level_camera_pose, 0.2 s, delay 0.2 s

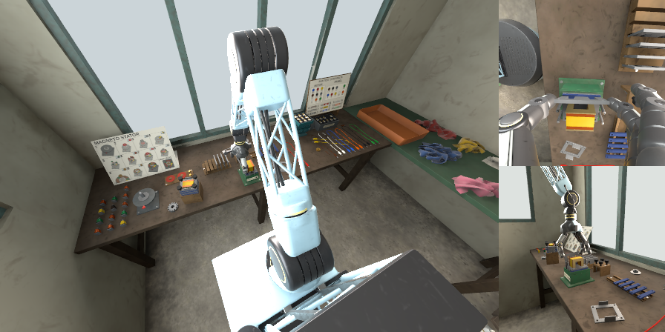R -51 781 689, 0 100 0, -36 0 93, 90, tips 0 -58 176, 30 94 176, 0 55 178, -30 97 176. Camera 925, 0 76 65, 100 0 0
R487695422500600500464500593090t500500500i500500500m500500500r500500500

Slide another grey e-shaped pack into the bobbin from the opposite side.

R482701420500600500464500593075t500515499m500477497
